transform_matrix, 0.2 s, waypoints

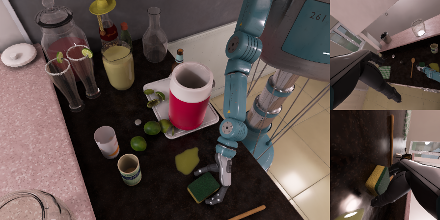R 643 -193 24, 48 -54 -69, 70 71 -8, 83, tips 15 -2 125, 21 97 126, 4 95 126. L 409 -11 703, 0 0 -100, -100 0 0, 96, tips 15 12 123, 21 -106 124, 4 -106 125. Camera 924 -229 808, -54 -22 -81, -40 91 2
right matrix: -0.535 0.696 0.480 0.643 0.444 0.714 -0.541 -0.193 -0.719 -0.076 -0.691 0.024; gripper: 0.083; thumb: 0.015 -0.002 0.125; index: 0.021 0.097 0.126; middle: 0.004 0.095 0.126
left matrix: 0.000 -1.000 0.003 0.409 -1.000 0.000 -0.002 -0.011 0.002 -0.003 -1.000 0.703; gripper: 0.096; thumb: 0.015 0.012 0.123; index: 0.021 -0.106 0.124; middle: 0.004 -0.106 0.125

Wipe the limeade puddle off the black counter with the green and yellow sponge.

right matrix: -0.535 0.696 0.480 0.643 0.444 0.714 -0.541 -0.193 -0.719 -0.076 -0.691 0.025; gripper: 0.072; thumb: 0.015 0.002 0.125; index: 0.021 0.093 0.126; middle: 0.004 0.090 0.126
left matrix: 0.000 -1.000 0.000 0.409 -1.000 0.000 0.000 -0.011 0.000 0.000 -1.000 0.704
